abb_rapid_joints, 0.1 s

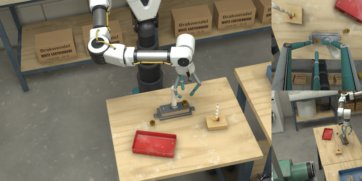R joints 80 19 -82 85 -101 93 9, 508 42 129, 0 0 -100, -55 -83 0, 46, tips 0 -29 200, 25 15 199, -25 15 200. Torso joints 433. Camera 1693 -390 1519, -67 12 -73, 26 96 -8
MoveAbsJ [79.8,18.5,-82.4,85.5,-100.5,93.5,9.4], vmax, fine, tool0;
g_MoveTo 45.6;
Set_thumb [0.0,-29.2,199.7];
Set_index [25.3,14.5,199.5];
Set_middle [-25.4,14.5,199.9];
Set_torso [433.0];

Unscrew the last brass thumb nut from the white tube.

MoveAbsJ [76.0,18.6,-84.6,84.3,-103.9,89.2,8.6], vmax, fine, tool0;
g_MoveTo 45.4;
Set_index [24.7,15.0,199.4];
Set_middle [-25.2,14.6,199.9];
